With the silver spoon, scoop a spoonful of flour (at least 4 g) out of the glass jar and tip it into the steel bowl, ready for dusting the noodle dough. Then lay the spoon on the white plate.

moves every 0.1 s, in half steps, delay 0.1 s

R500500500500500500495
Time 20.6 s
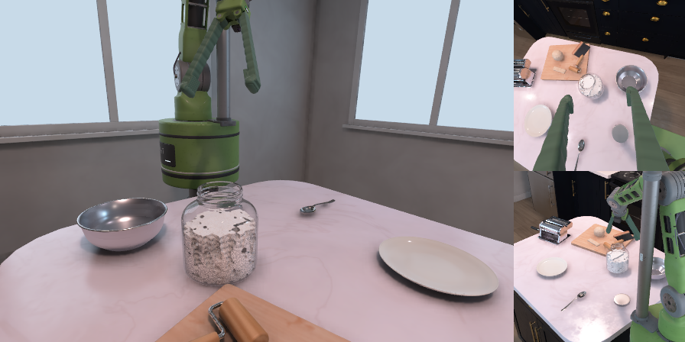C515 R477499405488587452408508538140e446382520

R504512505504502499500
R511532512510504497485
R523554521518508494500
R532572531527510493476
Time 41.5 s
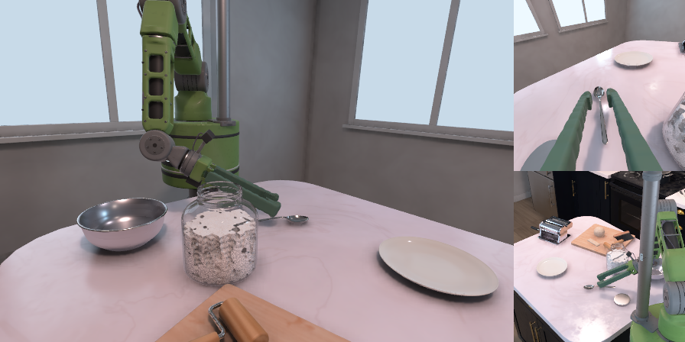C515 R512569419589545501501500400040e436441451

hold
hold
R500500500
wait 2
R498512501500498500493
R500524503500498500490
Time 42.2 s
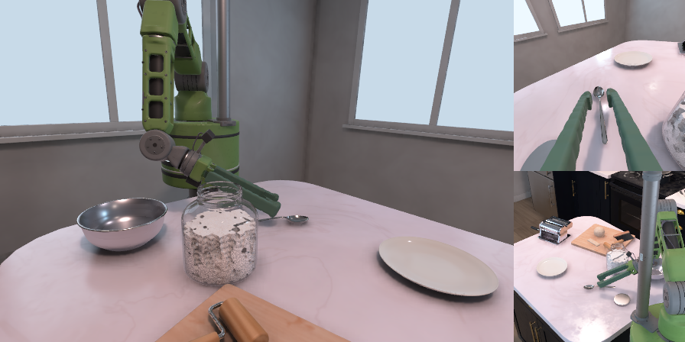C515 R511570419589546501502500400040e436442451

R498528501500498500500
R498524501500498500500
R498522501
R500520500
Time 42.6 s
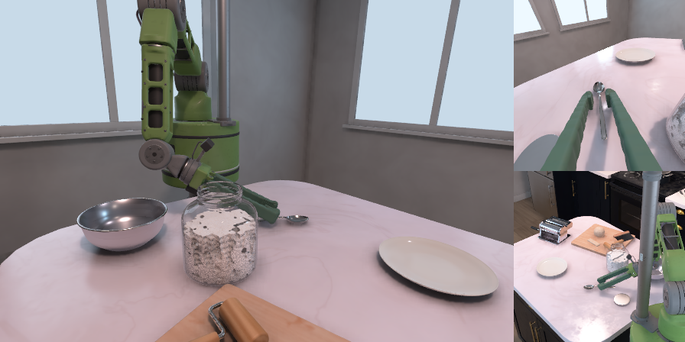C515 R511576419589545503503500400030e436447448

hold
hold
R501500502
hold
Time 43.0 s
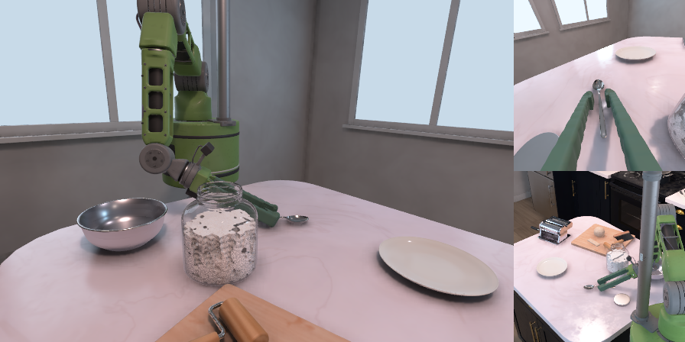C515 R511577419589545503503500400030e436448448

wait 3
R499500498
R499500498500500500470
hold
hold
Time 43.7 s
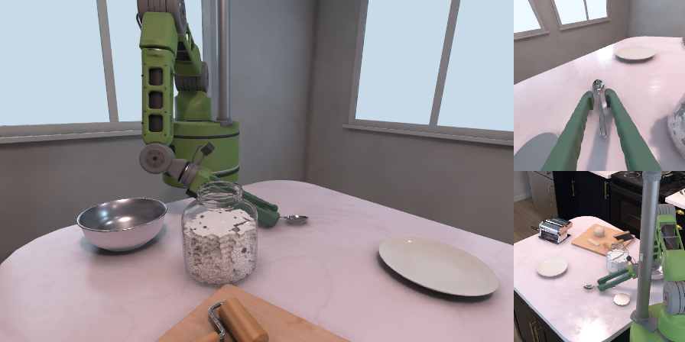C515 R511577419589546503503500400030e436448448

hold
hold
hold
hold
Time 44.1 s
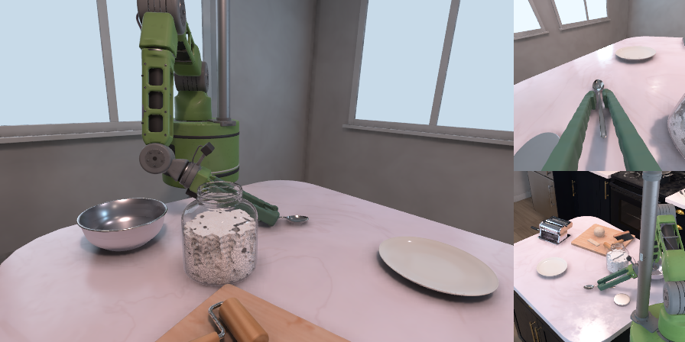C515 R511577419589546503503500400007e436448448

hold
hold
hold
hold
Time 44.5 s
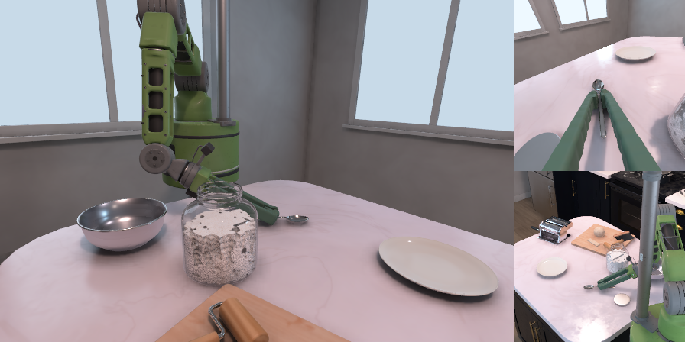C515 R511577419589546503503500400006e436448448

hold
hold
hold
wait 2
R500496500
